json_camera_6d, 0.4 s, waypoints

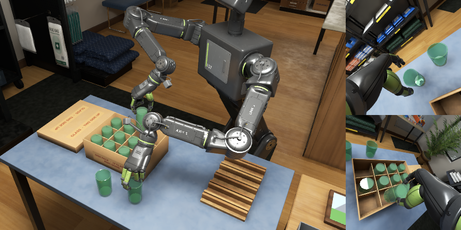R -132 -19 1307, -3 80 60, -96 14 -25, 28, tips 15 17 124, 15 75 125, 7 45 63, -10 43 56, -22 42 51. L -139 228 1115, -3 80 59, 49 -51 71, 77, tips 15 -1 124, 24 -93 126, 6 -93 125, -10 -40 66, -22 -39 60. Base. Camera 981, 3 -80 -60
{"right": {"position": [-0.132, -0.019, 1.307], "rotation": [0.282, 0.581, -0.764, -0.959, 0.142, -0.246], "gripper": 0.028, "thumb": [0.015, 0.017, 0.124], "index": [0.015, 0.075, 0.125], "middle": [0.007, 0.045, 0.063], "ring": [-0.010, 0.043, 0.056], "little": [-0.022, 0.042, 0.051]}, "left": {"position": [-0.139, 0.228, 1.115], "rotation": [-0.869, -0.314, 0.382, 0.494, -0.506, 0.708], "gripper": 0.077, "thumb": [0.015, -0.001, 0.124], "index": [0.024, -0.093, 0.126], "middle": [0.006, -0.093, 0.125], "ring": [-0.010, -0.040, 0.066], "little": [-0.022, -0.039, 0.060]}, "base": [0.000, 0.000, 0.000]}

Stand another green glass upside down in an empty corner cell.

{"right": {"position": [-0.131, -0.013, 1.310], "rotation": [0.281, 0.578, -0.766, -0.959, 0.144, -0.243], "gripper": 0.012, "thumb": [0.017, 0.043, 0.118], "index": [0.018, 0.048, 0.118], "middle": [0.007, 0.045, 0.063], "ring": [-0.010, 0.043, 0.056], "little": [-0.021, 0.042, 0.051]}, "left": {"position": [-0.139, 0.236, 1.122], "rotation": [-0.869, -0.314, 0.382, 0.494, -0.507, 0.707], "gripper": 0.077, "thumb": [0.015, -0.001, 0.124], "index": [0.024, -0.093, 0.125], "middle": [0.006, -0.093, 0.125], "ring": [-0.010, -0.040, 0.066], "little": [-0.021, -0.039, 0.059]}, "base": [0.000, 0.000, 0.000]}
